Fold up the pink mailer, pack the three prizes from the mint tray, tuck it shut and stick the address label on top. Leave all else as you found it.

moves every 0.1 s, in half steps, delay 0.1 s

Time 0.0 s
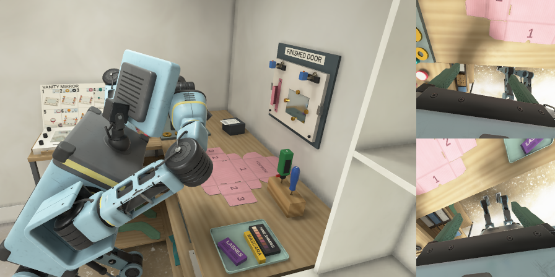C526 R482621466500600499512499401110e491591395 L466640567499600500511500401110e390587577

hold
R500494500e507508506 L500494500e500504506
R498480501e514514514 L500480500e502508518
R498464501e514506520 L498464501e502500523
R498452501e508494521 L498452501e502488518
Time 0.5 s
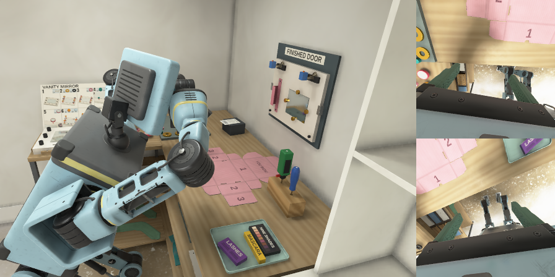C526 R481617467500600499512499401110e493592397 L466635567500600500511500401110e390587579

R499448498e502486518 L500448500e505480513
R500456500e500478511 L501456497500500500500e504478511
R500460500e497468503 L502462499e503476509
R500464500e496466500 L500464500e503476509
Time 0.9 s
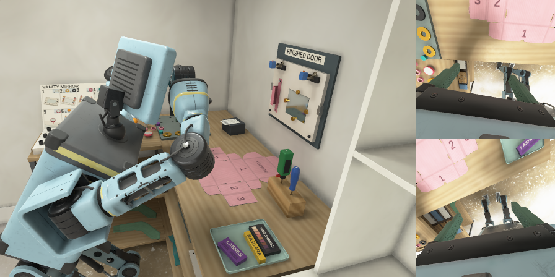C526 R481607466500600499512499401110e493589400 L466626567500600500511500401110e391584581

R502474499e499470496 L500474500e504480511
R503490501e501484497 Le506492511
hold
hold
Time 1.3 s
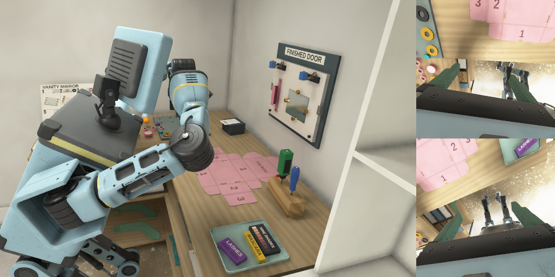C526 R482603466500600499512499401110e492583399 L466622567500600500511500401110e392580584

R500498500 L500498500500500500500
hold
hold
B500502500
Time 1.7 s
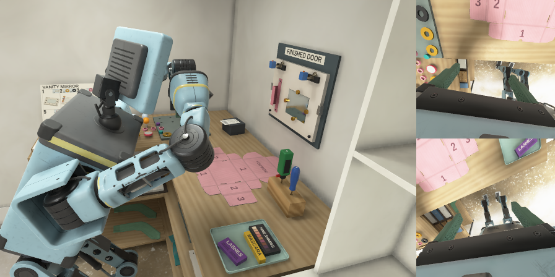C526 R482603466500600499512499401110e493583399 L466622567500600500511500401110e392580584

B500507501
B501512503
B501517504
B501521504
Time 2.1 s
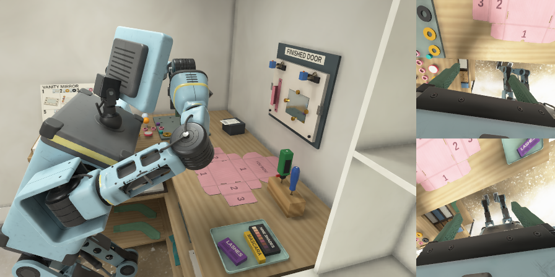C526 R481603470500600499512499401110e493583402 L465622571500600500511500401110e392580586

L501500502 B501525505
B501528506
B501531506
B501533506
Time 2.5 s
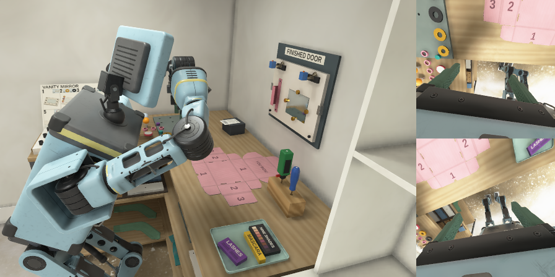C526 R480603483500600499514499401110e492583414 L463622583500600500513500401110e389580597

B501535507
B501537508
B501537508
B501536507
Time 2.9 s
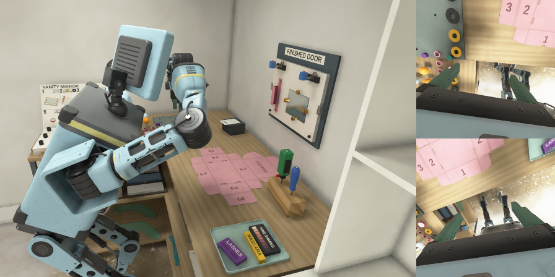C526 R478603501500600499516499401110e492583432 L458622601500600500515500401110e384580612

B501536507
B502535507
B502533507
B501530506
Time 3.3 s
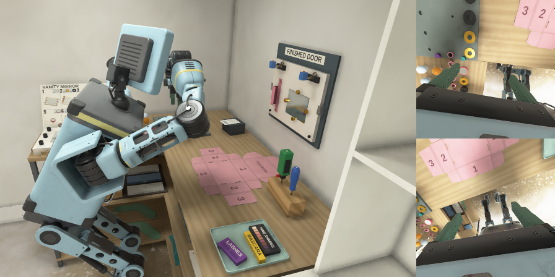C526 R475603518500600499518499402110e491583450 L453622618500600500517500402110e379580627

B500527505
R499500496 B501523505
B501519504
B501515503
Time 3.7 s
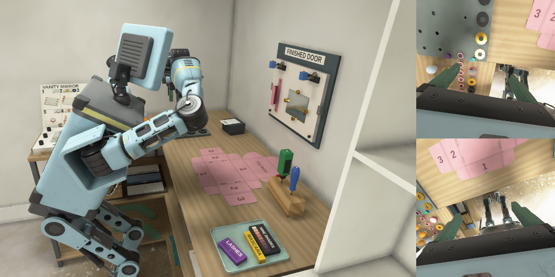C526 R473603531500600499520499402110e490583463 L449622630500600500519500402110e375580639

B500510502
B500505501
hold
hold
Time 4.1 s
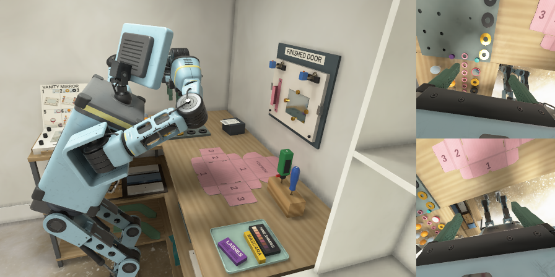C526 R472603535500600499520499402110e489583469 L448622634500600500519500402110e373580644

hold
hold
hold
R494490502507504512500e500490483
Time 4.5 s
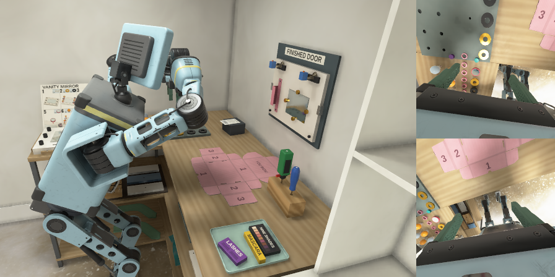C526 R473603535500600499520499402110e489583469 L449622634500600500519500402110e373580644

R491478503514510527495e498478467
R491468505518512536500e499480458
R491464505520512542500e507498466
R493458505521514546500e515518471
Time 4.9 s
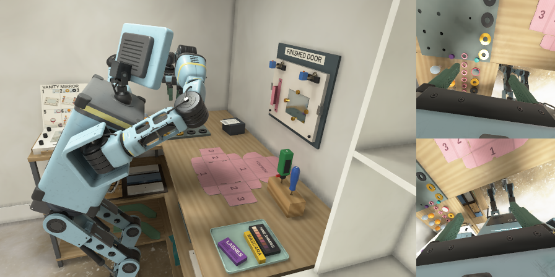C526 R471598535480597510512513402105e489580463 L448622634500600500519500402110e373580644

R498452501521514550494e518530474
R505444496522514554500
R509440490521516558496
R516434486520516561500
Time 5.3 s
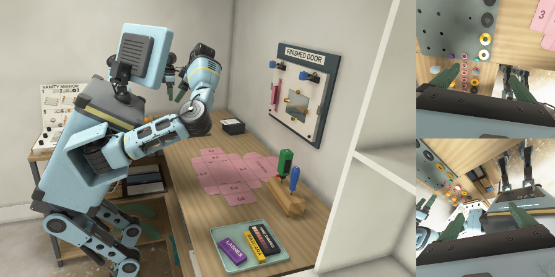C526 R471585535444576532490532406095e494588455 L449622634500600500519500402110e373580644

R525430480519514563496
R535426472520512567500
R544424464519510570495
R554424455519508570500
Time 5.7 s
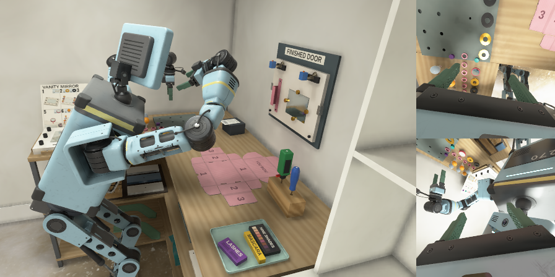C526 R477571530421541546467535412086e497596451 L448622634500600500519500402110e373580644

R562422447517506570496e509550467
R573424439518504572500
R582428434519502574495
R590434426517498575500
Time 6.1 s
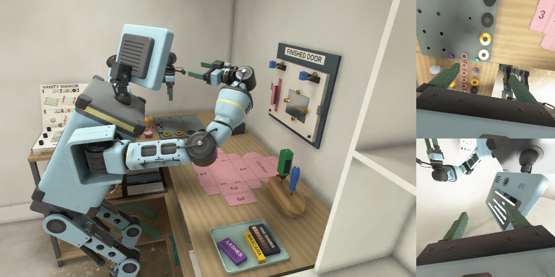C526 R491554518415489552447523418077e499607445 L448622634500600500519500402110e373580644

R596440420516494573494
R601448416515490571500
R605454415515486571495
R608462416517484570500e496540482
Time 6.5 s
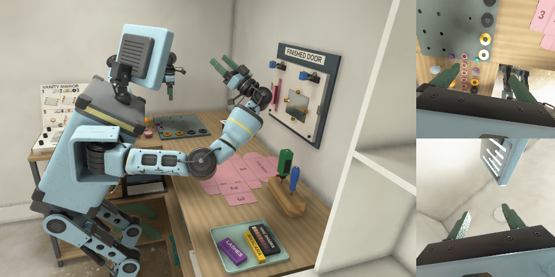C526 R512542500432441544444502417066e499619440 L449622634500600500519500402110e373580644

R608470418517482568494
R606478423513478565500
R607486431513474564495
R603490443513472564500
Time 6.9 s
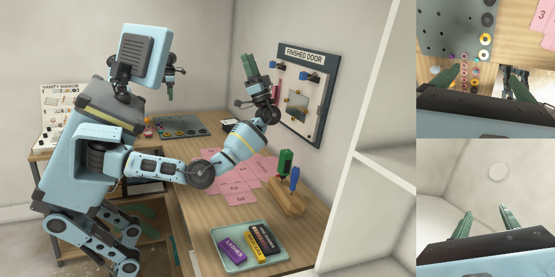C526 R536536482465410527460488409055e498627437 L448622634500600500519500402110e373580644

R597496458510468562494 L502502495497502497500
R590500478507464559500 L514512463480512486500
R583504495504464558495 L527522428461524474500
R571508519501464555500 L536518408449530465500
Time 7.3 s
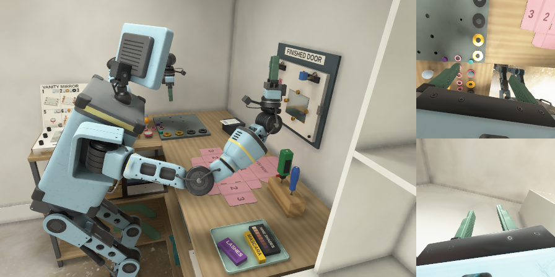C526 R557535473504402517492483402044e497632436 L451624628506599490513489401110e373584645

R562512535498462552495 L542508399445532461500e507602531
R550518556493460551500 L547490391440532454500e495564515
R540524575487458552494 L552472385436530447497e489536504
R526534599481456554500 L555454390434524443500e497530503
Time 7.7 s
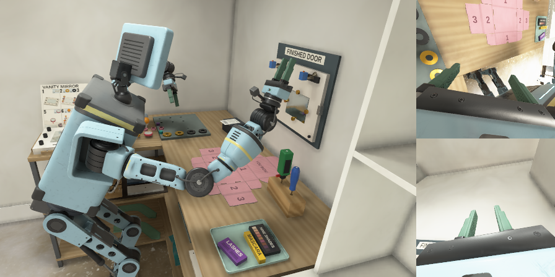C526 R570538482536410526528484405034e497634437 L460624605527580446480450416110e374603652

R511542617477458553495 L558442404437520444500e518538508
R489554632470458552500 L562438420443516449500
R471570641463458550496 L567442428450514452500
R452588641456460548500 L571452433459514458500
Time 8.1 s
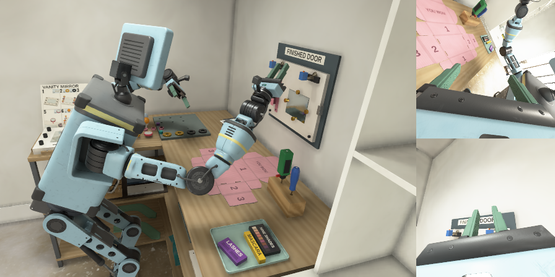C526 R571549509554436556562485423024e497635441 L472612584539534414445433449107e378612654

R433602642451462546495 L576462436467514461500
R415620629444464544500 L581478432479514467500
R401636613439466542496 L583496425493516470497e640572463
R390652589433470539500 L586518411507518474500e641546450
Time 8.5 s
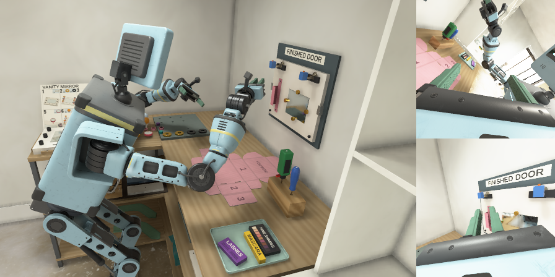C526 R555572538548482586586487450015e497635445 L489605569533505406423443470107e404634652

R383662564430472534496 L588540404519520476500e639528438
R380666533426474531500 L588564404533522479500e632508430
R381668507423478528500 L586584404546522481500e624488425
R387662476423480522500 L584602416558522483500e611470421
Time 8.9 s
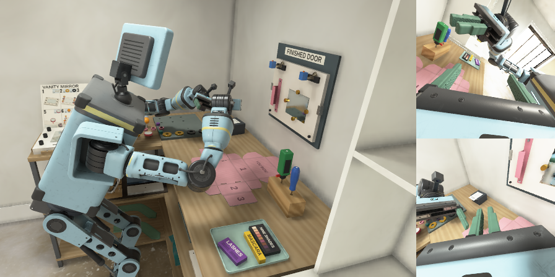C526 R530608551528539588596491474011e498633444 L507614548518517403410463476104e434640639

R390654451424482519496 L583620429567520486497e601458416
R403638427425484517500 L578626456576518491500e587446417
R414624410426486514495 L575628483581514496500e574438417
R397602406428484514500 L594618525583498495500
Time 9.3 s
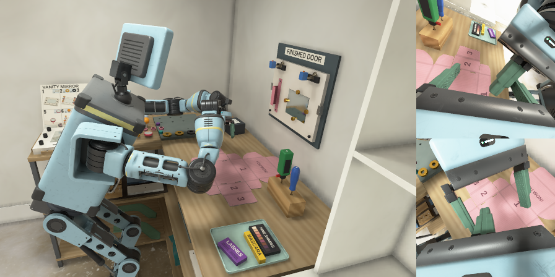C526 R512639539512582556599494487000e498631442 L519638531502559419403483485108e457632620

R496502500497502499505 L498502501502502499500
hold
L506502498501496502500
hold
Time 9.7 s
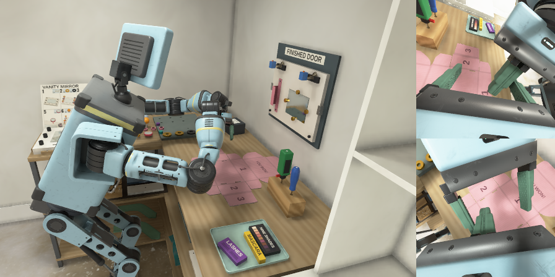C526 R512640539512582556599494488000e498631441 L518637531501559419402483487102e459631618

hold
R513492461496500500500 L493506550523496504500
R528486415489498500500 L484514585547496506500
R530492389478496499500 L501534585559492504500e499436513
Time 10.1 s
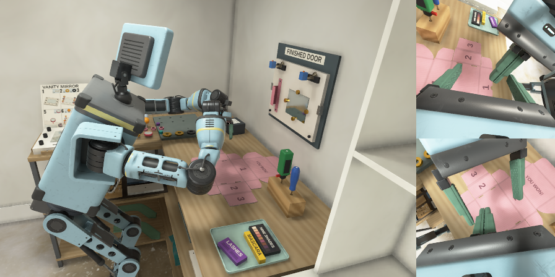C526 R514639533511584553599494488000e498631439 L518638537501568426403484484101e458629619

R509510392467494502500 L532562563561490499500
R470534413457492505500 L563574539557492498500
R433552439454492508500e500470483 L581578511549494499500
R415564467460492508500e502462495 L575582496536496500500
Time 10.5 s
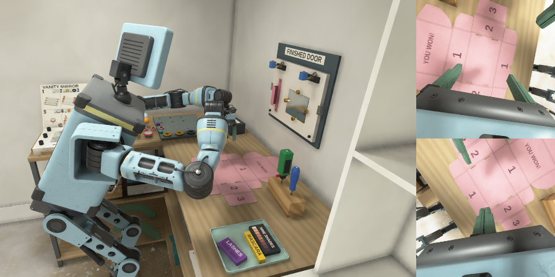C526 R509645511506596527600495496000e497625428 L529653547505593464404495473101e464618611

R415570484467494508500e504476511 L561588492525496499500
R430582500472496506500e506506528 L541590496516498498500
R450590508480498503500 L523590498510498498500
R467588510486498503500 L513580500
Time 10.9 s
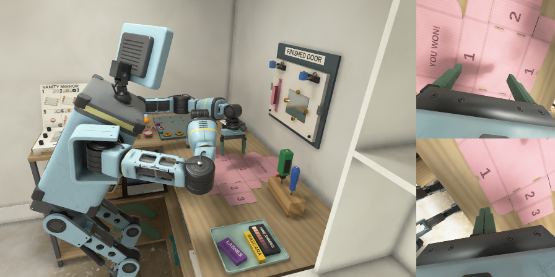C526 R495660510501600508600499499000e497623430 L538669546506597477404499472101e469621600

R480582509490498502500 L506562500502500499500
R488570509494500500500 L502534499
R492558507496500500500
R498532505
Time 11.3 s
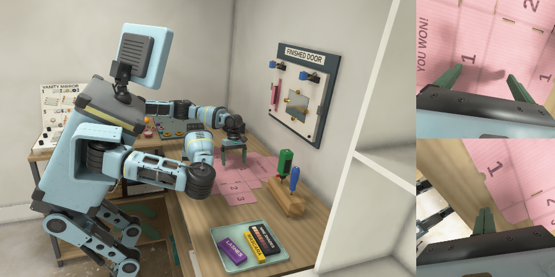C526 R491678512500600500600500500000e497633436 L539680545506597479404500471101e469628597

hold
hold
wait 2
R500500500e501492497
Re504474499
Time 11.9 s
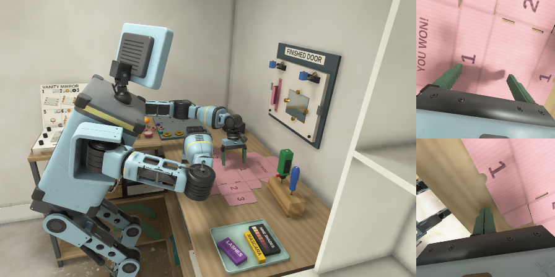C526 R491679512500600500600500500000e497634436 L539680545506597479404500471101e469628597

Re507454495
Re506448500
Re504450500
Re503456501 L500500500
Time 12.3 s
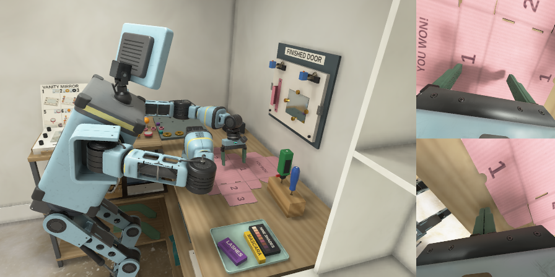C526 R491679512501600500600499500000e498625436 L539680545506597479404500471101e469628597

hold
hold
hold
R501524502501498502500 L499520492500502500500
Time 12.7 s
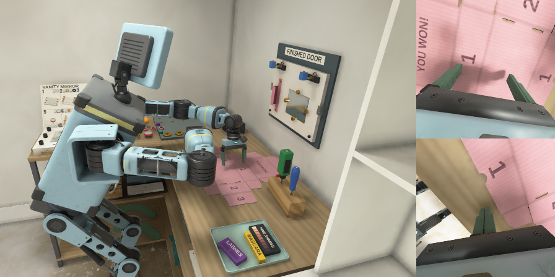C526 R491679512500600500600500500000e498620436 L539680545506597479404500471101e469627597

R501548502 L499540485501504497500
R501546502 L498546490501504497500
R500528500e500508500 L500536496
R500514500 L499530498500500500500
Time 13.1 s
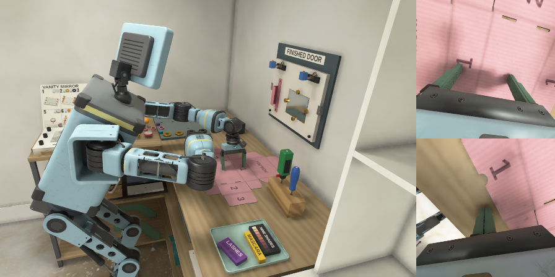C526 R491687512500600500600500501000e498624436 L539686544507597479404501474101e469630596

L500530500
hold
hold
R510508503
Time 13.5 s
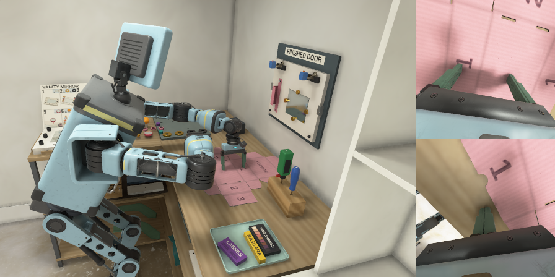C526 R491687512500600501600500501000e498624436 L539686543506597478404500474101e469631595

R518504504
R526502507
R526502507
R517500505506500500500
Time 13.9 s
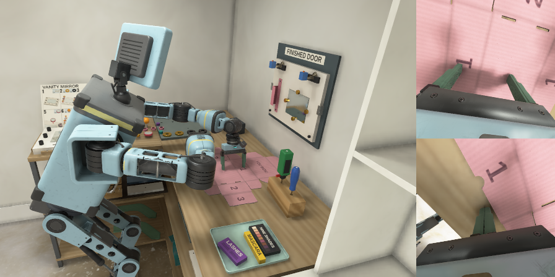C526 R493687513499600500600501501000e498624437 L539686543506597478404500474101e469631595

R511498502516500498500
R511498502536500493500
R511496502553498489500
R514496503565480485500
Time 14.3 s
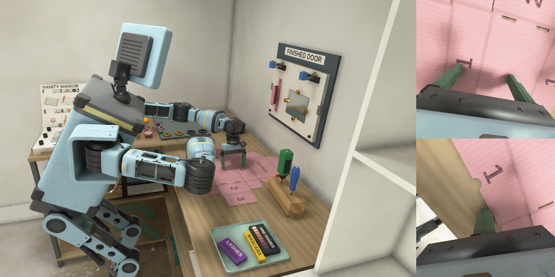C526 R494687513500599513600499502000e497626430 L539686543506597478404500474101e469631595

R513496501561460480500e451530390
R513492500540446468500e464510426 L499530498
R512488498518444457500e482494462
R515478501505464451500 Le499506503
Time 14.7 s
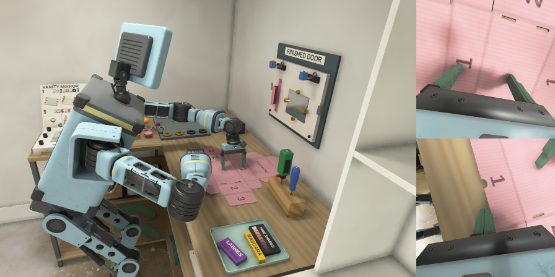C526 R495685513504585552595480524000e488632409 L539686544506597478404500473101e469631595

R523466504503490450500
R535460508499512456500
R545458513491524465500
R557460517486530473500
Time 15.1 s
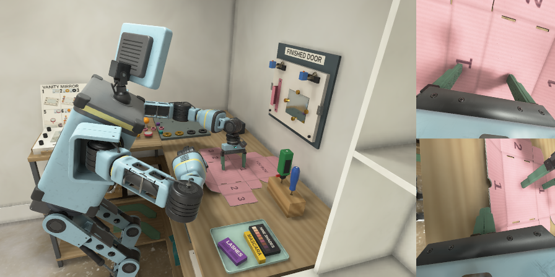C526 R498680513526580554580451535000e488630408 L539686544506597478404500473100e470630596

R564468519483532483500
R563478520481532488500
R561486520481528490500
R559500521488518491500
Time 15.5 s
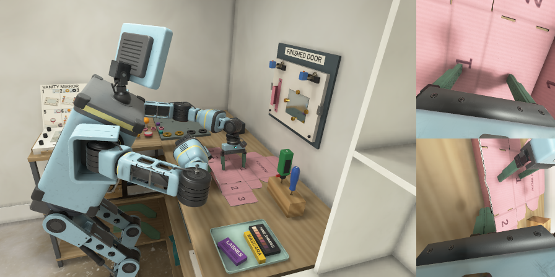C526 R509673517547581535579444525000e495626422 L539686544506597478404500473100e470630596

R561512520
R553528517500500496500
R543536514502500495500
R524526508
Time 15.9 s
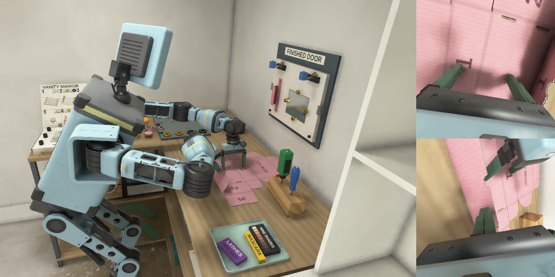C526 R521675520553580526578441521000e497627429 L539686544506597478404500473100e470630596

R504508500
R471484491499502509500e500482496
R441466483500506517500e501472491
R421474478504514522500e500486487
